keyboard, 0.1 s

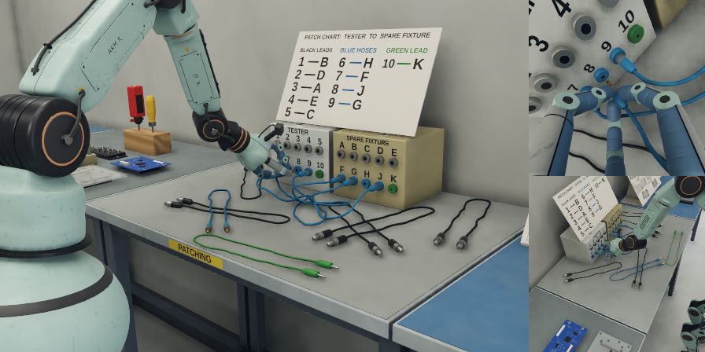R 34 360 1379, 66 61 44, -30 75 -58, 9, tips 0 -14 147, 11 4 144, -11 2 144. Base. Camera 415, -1 26 97, 100 4 0

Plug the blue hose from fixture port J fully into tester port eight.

> x9
